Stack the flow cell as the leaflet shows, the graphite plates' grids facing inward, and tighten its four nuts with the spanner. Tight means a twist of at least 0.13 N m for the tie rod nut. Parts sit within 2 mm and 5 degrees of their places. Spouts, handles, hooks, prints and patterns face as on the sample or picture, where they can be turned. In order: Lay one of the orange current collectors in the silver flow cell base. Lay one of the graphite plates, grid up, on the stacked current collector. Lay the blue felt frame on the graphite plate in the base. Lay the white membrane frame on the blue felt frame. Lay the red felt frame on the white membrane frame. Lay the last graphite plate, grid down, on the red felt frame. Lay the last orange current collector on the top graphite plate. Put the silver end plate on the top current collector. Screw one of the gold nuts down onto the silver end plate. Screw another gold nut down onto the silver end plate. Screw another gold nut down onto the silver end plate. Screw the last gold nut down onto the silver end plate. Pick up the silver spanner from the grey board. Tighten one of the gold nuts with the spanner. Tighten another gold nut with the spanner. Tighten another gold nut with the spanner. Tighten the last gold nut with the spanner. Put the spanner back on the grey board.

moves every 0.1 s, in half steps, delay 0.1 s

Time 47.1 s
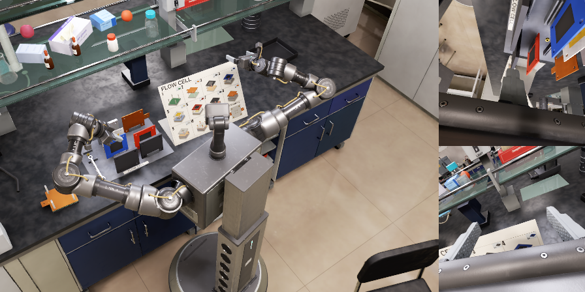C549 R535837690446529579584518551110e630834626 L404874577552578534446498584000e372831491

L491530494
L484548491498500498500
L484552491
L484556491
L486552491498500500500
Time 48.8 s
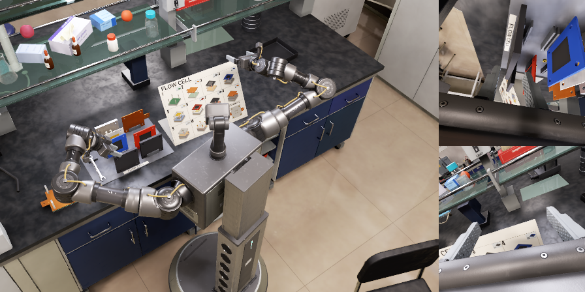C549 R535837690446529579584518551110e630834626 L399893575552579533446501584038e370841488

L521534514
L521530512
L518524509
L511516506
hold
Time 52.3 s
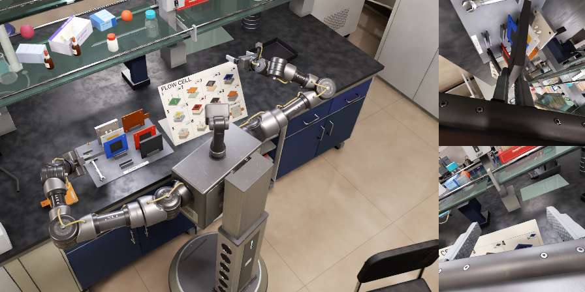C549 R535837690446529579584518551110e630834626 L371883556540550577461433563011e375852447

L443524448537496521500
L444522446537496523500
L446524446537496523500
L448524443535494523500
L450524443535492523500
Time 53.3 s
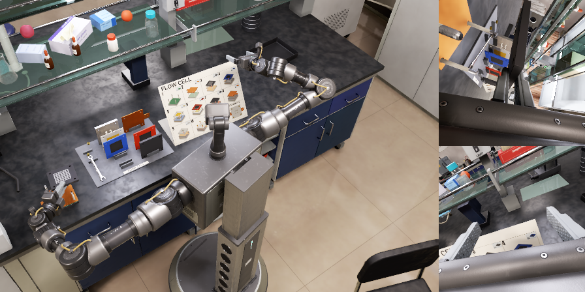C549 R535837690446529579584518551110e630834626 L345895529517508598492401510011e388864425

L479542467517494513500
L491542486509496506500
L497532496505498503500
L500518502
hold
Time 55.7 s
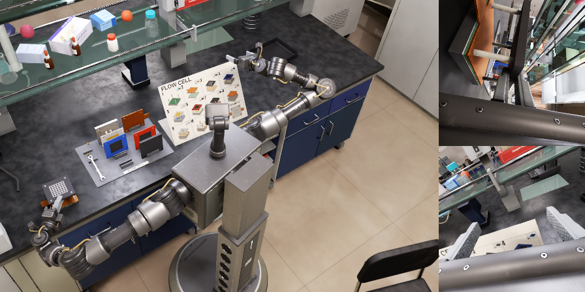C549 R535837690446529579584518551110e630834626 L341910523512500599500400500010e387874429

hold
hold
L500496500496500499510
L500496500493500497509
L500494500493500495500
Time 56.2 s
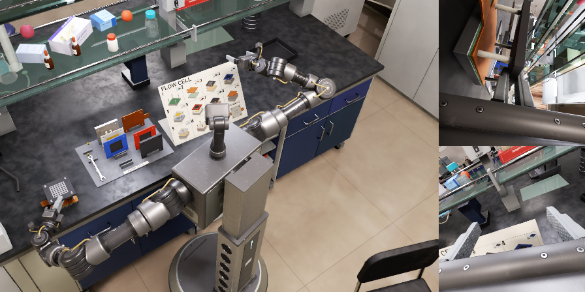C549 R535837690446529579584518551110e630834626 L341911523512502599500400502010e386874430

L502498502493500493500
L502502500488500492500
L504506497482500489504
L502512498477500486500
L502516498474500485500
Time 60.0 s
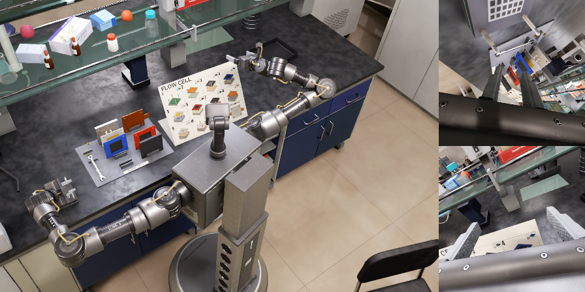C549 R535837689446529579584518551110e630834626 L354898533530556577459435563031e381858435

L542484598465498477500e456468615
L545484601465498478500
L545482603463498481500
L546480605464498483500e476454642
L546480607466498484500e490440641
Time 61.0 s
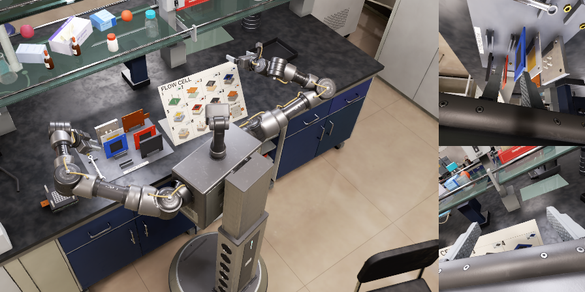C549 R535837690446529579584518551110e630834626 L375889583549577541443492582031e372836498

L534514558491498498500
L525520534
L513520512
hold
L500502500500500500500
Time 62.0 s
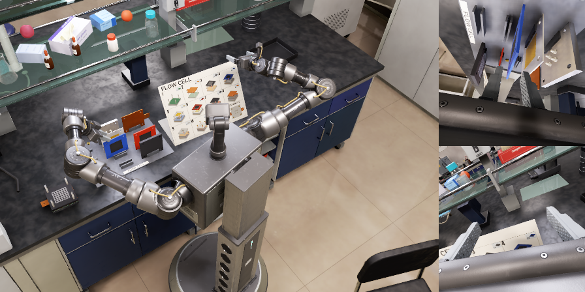C549 R535837690446529579584518551110e630834626 L383892597550579535442500582031e376835513

L521532514
L519528513500498500500
L516526511
L509514506
L505506503
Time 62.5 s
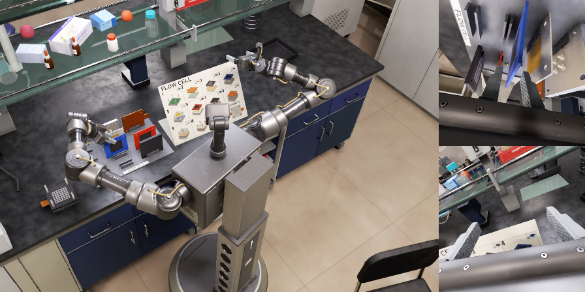C549 R535837690446529579584518551110e630834626 L388900600550579536442500581031e375841515

hold
L500500500500500500469
hold
hold
hold
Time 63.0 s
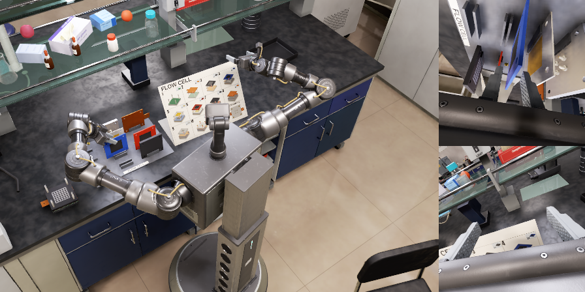C549 R535837690446529579584518551110e630834626 L388900600550579536442500581028e375842515

hold
hold
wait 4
L500482500
L500460500
L500430500
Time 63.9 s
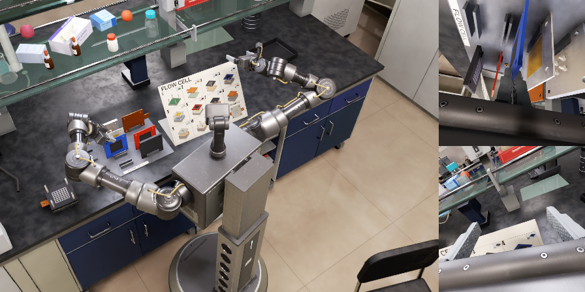C549 R535837690446529579584518551110e630834626 L388900600550579536442500581004e375842515

L502412500
L502396498
L497392496502502500500e527418501
L482412479508502500500e513434473
L461448459515504503500
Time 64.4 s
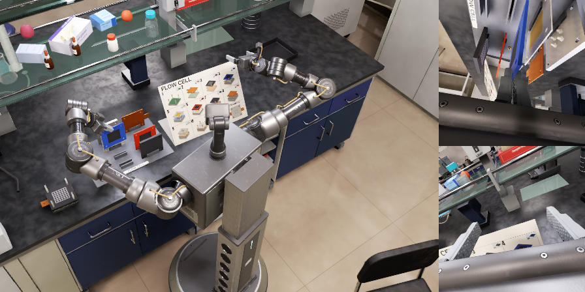C549 R535837690446529579584518551110e630834626 L388879600550579536442500581004e379828516

L442492436524504505500
L430520424532506506500
L428538417536506509500
L434538417537506511500
L443532422537506513500
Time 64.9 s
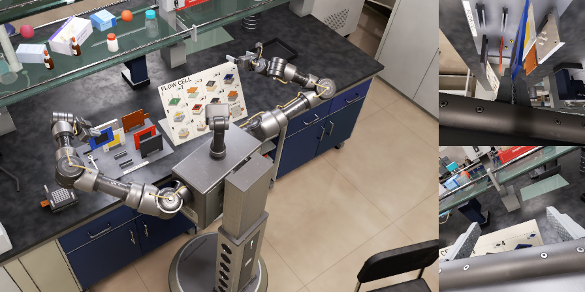C549 R534837690446529579584518551110e630834626 L375876586548572550446480582004e373831494

L448530425537506513500
L451528428538504515500
L453528430538504515500
L456526431538502517500
L460524435536502517500
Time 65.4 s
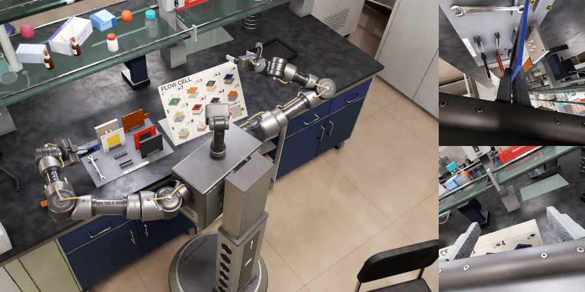C549 R535837690446529579584518551110e630834626 L362884567543559568453450573004e371845466

L463524436537500519500
L465520438537500519500
L467520437535498520500
L469518439535498522500
L472518440535496522500
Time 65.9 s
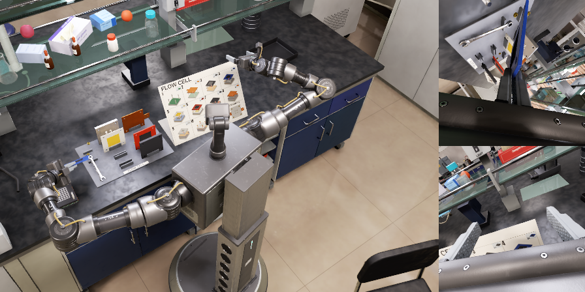C549 R535837690446529579584518551110e630834626 L353890552535542584464424553004e376856445

L474518440535496523500
L476518442533494524500
L476516442531494524500
L476516444531492524500
L476516444531490524500
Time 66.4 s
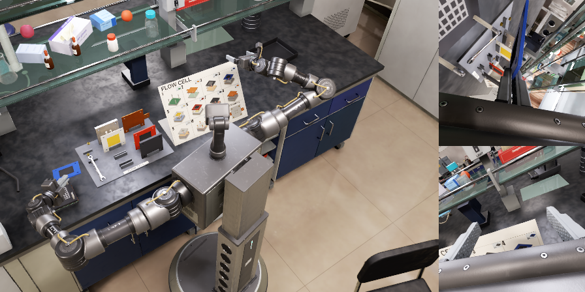C549 R535837690446529579584518551110e630834626 L346894537525523594480406528004e384862431

L479516445531488524500
L479518445531488524500
L485528458524492520500
L490540471517494513500
L498540488
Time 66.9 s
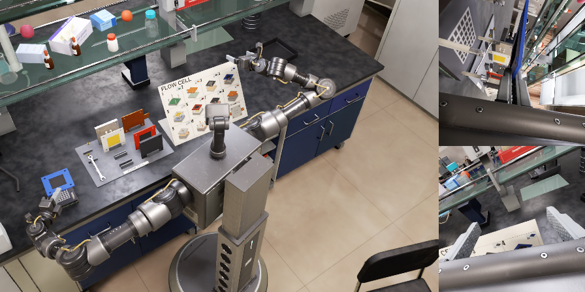C549 R535837689446529579584518551110e630834626 L341899524514503599497400504004e388867426

L501532496
L502516500
hold
hold
hold
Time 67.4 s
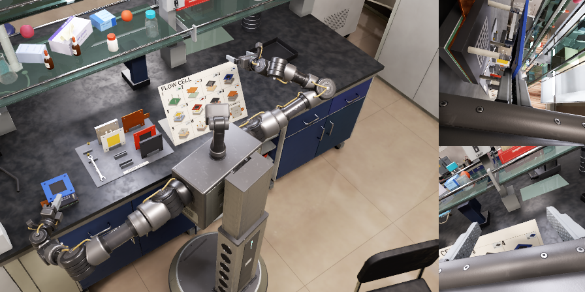C549 R535837690446529579584518551110e630834626 L341906523513500599500400500004e387871428

hold
L500504500
L500510500502500502500
L500516500
L498518500
L498516500
L500516502
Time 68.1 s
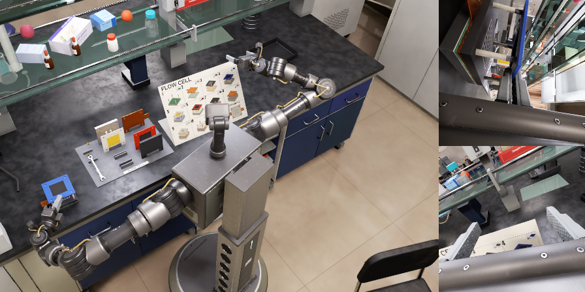C549 R535837690446529579584518551110e630834626 L341908522513500599501400500004e387873429

L502514502
L500514500
hold
L500506500
hold
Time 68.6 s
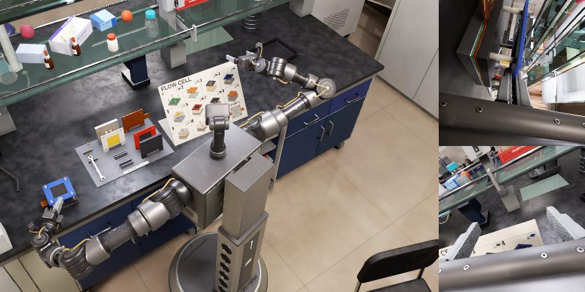C549 R535837690446529579584518551110e630834626 L341912523513500599500400500004e386875430

hold
hold
hold
L500496500495500497510
L500494500493500495508
L500494500491500496500
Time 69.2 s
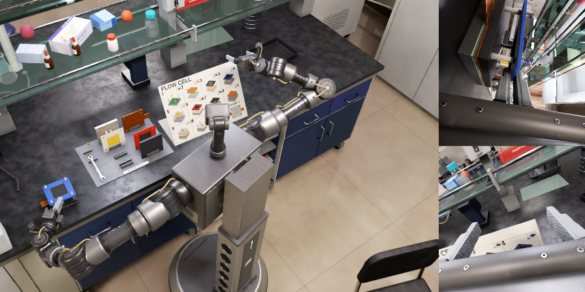C549 R535837690446529579584518551110e630834626 L341912523513501599499400501013e386875430

L500496500491500494500
L502498500486500491500
L502502498479500488504
L503506495475500487500
L503510495472500483500
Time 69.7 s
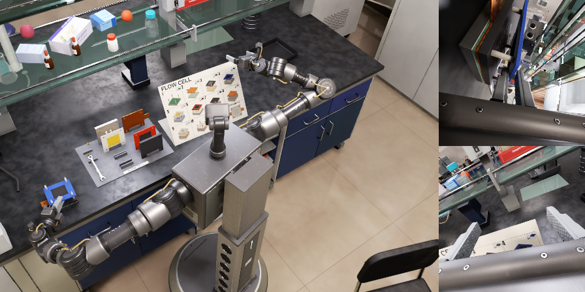C549 R535837690446529579584518551110e630834626 L341912523513513598492401514016e387870428

L503510495470500484500
L501510496470500484500
L501508496470500484500
L503508495473500485500
L505506493482500489500
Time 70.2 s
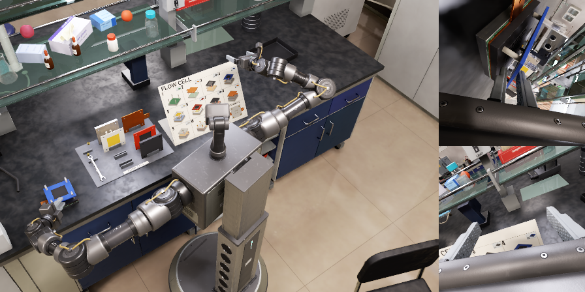C549 R535837690446529579584518551110e630834626 L341914522516534593478410537016e387864426

L506508491491500494500
L507512486495500497500
L507510486
L511506482
L514502479
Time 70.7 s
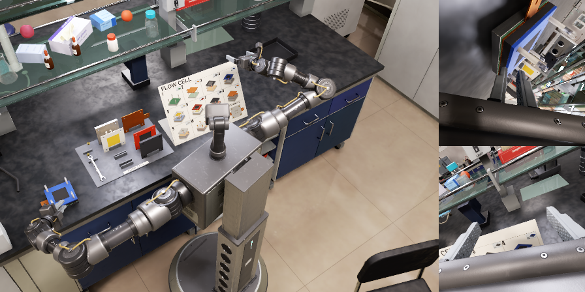C549 R535837689446529579584518551110e630834626 L343917519518539590475413543016e388863426

L511500482
hold
hold
hold
hold
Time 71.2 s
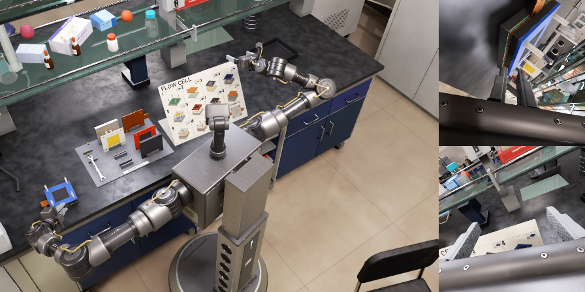C549 R535837690446529579584518551110e630834626 L344917516518539590475413543016e390862423

L505478495
L507456496500500500513
L509432514495500495500
L511424543490502490500
L510422571483504485500e468478541
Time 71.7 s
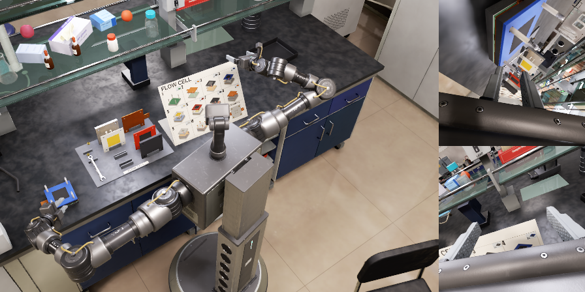C549 R535837689446529579584518551110e630834626 L346908517518541589473415544029e391861422

L514432591478504482500
L516450607474504481500
L521474614471504477500
L524484618471502477500
L528486619469502478500
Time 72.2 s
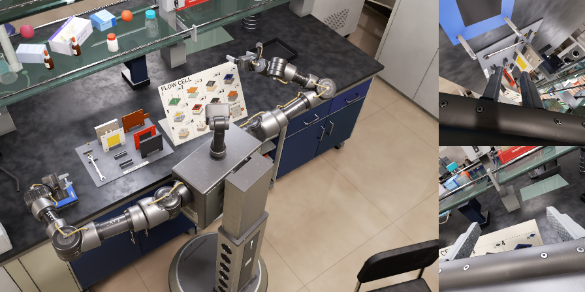C549 R535837689446529579584518551110e630834626 L350895541529554579462430561029e380855438

L532486616469500480500
L536486615467500480500
L537484615467500480500e476454644
L541484612465500480500
L545484611464498483500
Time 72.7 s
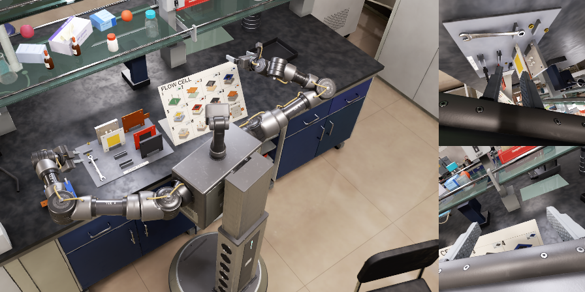C549 R535837690446529579584518551110e630834626 L358892569540567563452457576029e370847470

L549484611464498483500
L552484608464496485500
L556486603464496485500e556444676
L556492595465496489500e570450665
L554498583472498491500e574466646
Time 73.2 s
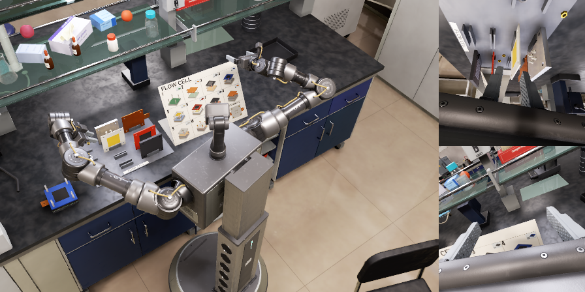C549 R535837690446529579584518551110e630834626 L370889595549576542446489583029e375835511

L544512558483498495500
L531524532
L512522510498500498500
L502510500
L500500500500500500500
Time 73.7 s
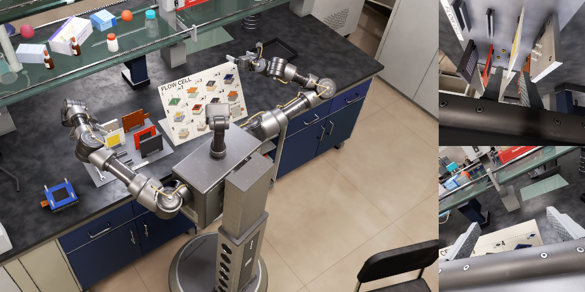C549 R535837689446529579584518551110e630834626 L378892605551579534445500584029e385833531

hold
hold
L507514505
L514526509
L521536514
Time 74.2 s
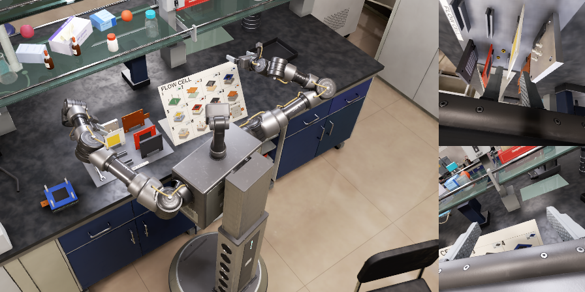C549 R535837689446529579584518551110e630834626 L379893606551579534445500584029e385833531

L524532516502498500500
L521530514
L516524511
L509516506
hold
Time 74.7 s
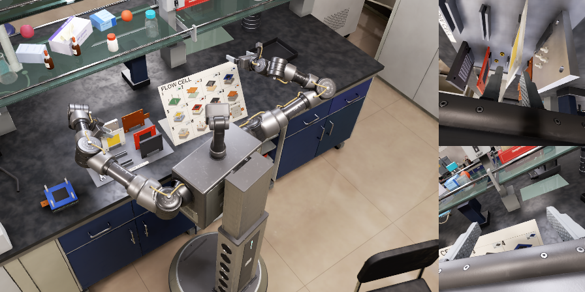C549 R535837689446529579584518551110e630834626 L384900609551578535444499583029e383840530

hold
L500498500500500500471
hold
L500500500
hold
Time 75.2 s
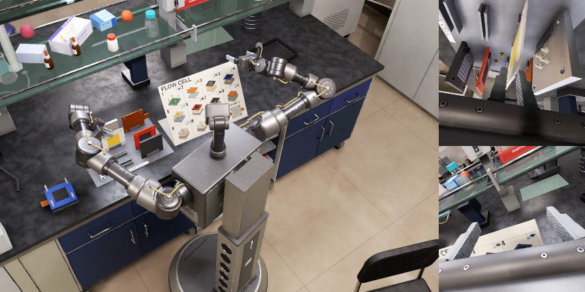C549 R535837690446529579584518551110e630834626 L384901610551578535444500583009e383840530

hold
hold
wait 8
L500482500
L500458500
L500426502
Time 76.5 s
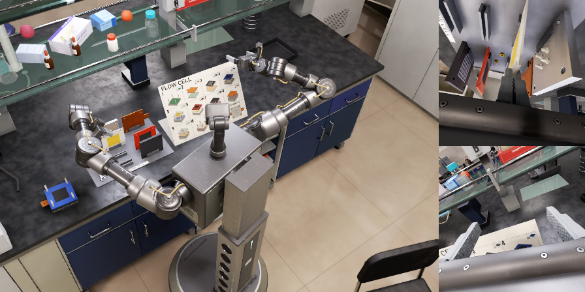C549 R535837690446529579584518551110e630834626 L384900610551579535444500583002e383840531

L500406500e524434505
L500388500e532420506
L499386494502500502500e533422502
L489416476513502502500e494454458
L476458452525506503500
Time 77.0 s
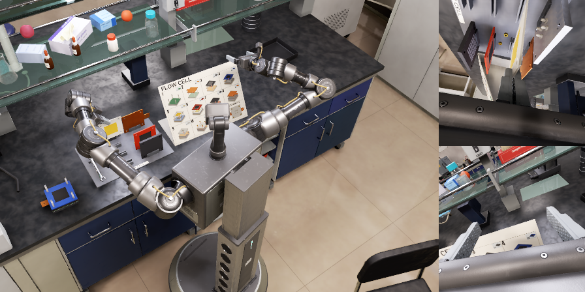C549 R535837690446529579584518551110e630834626 L384878610551579535444499583002e389824532

L463498430536508505500
L457516421540506508500
L459524418541506512500
L461524420542506514500
L464526424540504514500
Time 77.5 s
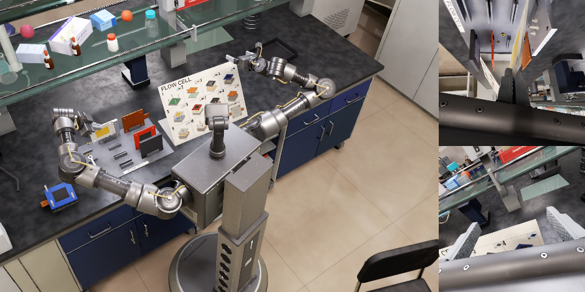C549 R534837689446529579584518551110e630834626 L376875594548570553449473582002e373833501

L462526422540502514500
L459526418540502514500
L459526417540502516500
L461526418538502519500
L462526422537500519500
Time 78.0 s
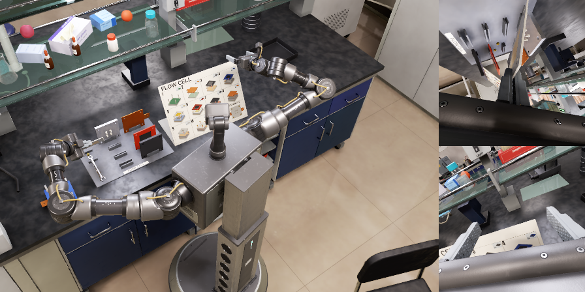C549 R535837689446529579584518551110e630834626 L367881575541554573457441568002e370850468

L461526420537500521500
L459524420537498521500
L459524418537496523500
L459526418537494523500
L461526418535494523500
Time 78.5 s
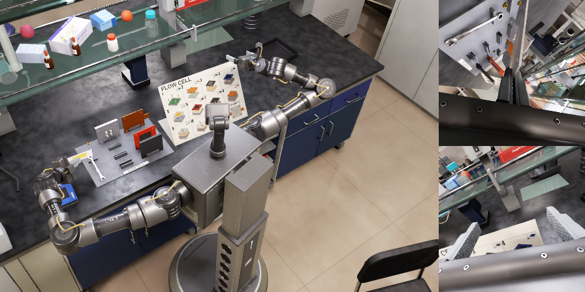C549 R535837690446529579584518551110e630834626 L357888556532536587470416546002e377860443

L459524417535492523500
L459524418533492524500
L459526417534490526500
L459528417534488526500
L459528420531488524500
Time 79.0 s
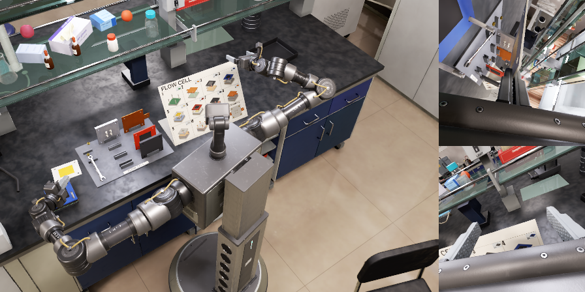C549 R535837690446529579584518551110e630834626 L347894536521515597487403518002e386865428

L469538439524490520500
L480546461517492513500
L493544483
L497534496
L500518502
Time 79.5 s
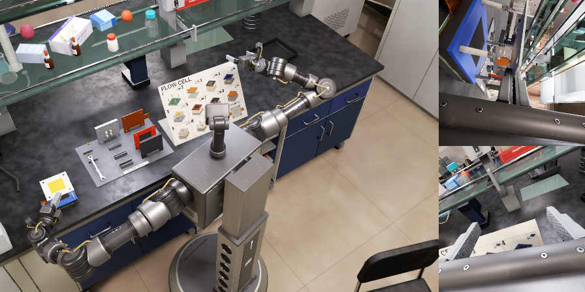C549 R535837689446529579584518551110e630834626 L341903522513500599500400500002e388871426

hold
hold
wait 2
L500498500
L500496500
hold
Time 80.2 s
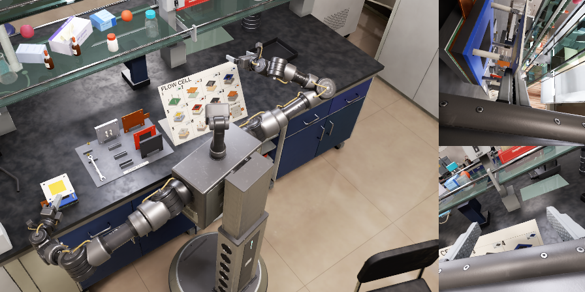C549 R535837690446529579584518551110e630834626 L341906523513500599500400500002e388872427

hold
hold
L502504500
L504508501
L504512501
L502512502
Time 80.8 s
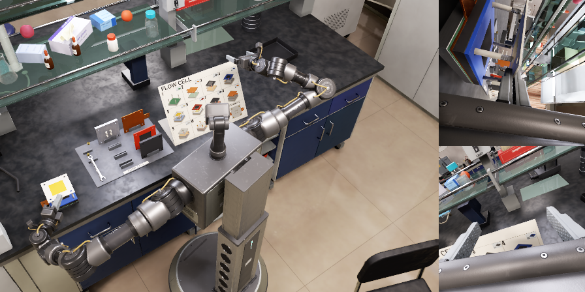C549 R535837690446529579584518551110e630834626 L341906523513500599500400500002e388872427

L500514500500502502500
L500514500
L500514500
L500514500
L500514500
